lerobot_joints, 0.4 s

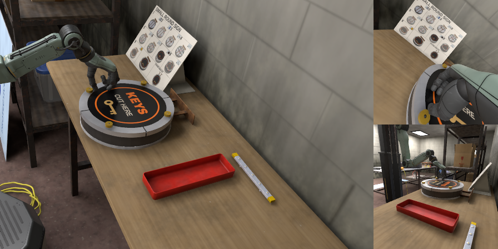R joints 13 2 114 3 -80 -5, 567 -78 102, -1 0 -100, 99 -13 -1, 32, tips 18 31 148, 31 82 150, 8 82 149, -13 49 79. Torso joints 708. Base. Camera -54 -1223 908, 57 57 -59, 78 -61 16
{"j1.pos": 12.5, "j2.pos": 1.7, "j3.pos": 114.4, "j4.pos": 2.9, "j5.pos": -79.7, "j6.pos": -4.7, "grip.pos": 28, "thumb_x.pos": 17.9, "thumb_y.pos": 31.0, "thumb_z.pos": 148.4, "index_x.pos": 30.5, "index_y.pos": 81.9, "index_z.pos": 149.8, "middle_x.pos": 8.3, "middle_y.pos": 82.2, "middle_z.pos": 149.5, "ring_x.pos": -13.4, "ring_y.pos": 48.6, "ring_z.pos": 79.3, "t1.pos": 708.3, "forward.pos": 0.0, "left.pos": 0.0, "turn_left.pos": 0.0}

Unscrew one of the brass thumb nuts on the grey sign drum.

{"j1.pos": 9.1, "j2.pos": -1.8, "j3.pos": 118.1, "j4.pos": 0.8, "j5.pos": -79.5, "j6.pos": -1.5, "grip.pos": 28, "thumb_x.pos": 19.6, "thumb_y.pos": 30.2, "thumb_z.pos": 148.5, "index_x.pos": 30.6, "index_y.pos": 82.4, "index_z.pos": 149.8, "middle_x.pos": 8.4, "middle_y.pos": 82.8, "middle_z.pos": 149.5, "ring_x.pos": -13.3, "ring_y.pos": 48.6, "ring_z.pos": 79.0, "t1.pos": 708.3, "forward.pos": 0.0, "left.pos": 0.0, "turn_left.pos": 0.0}
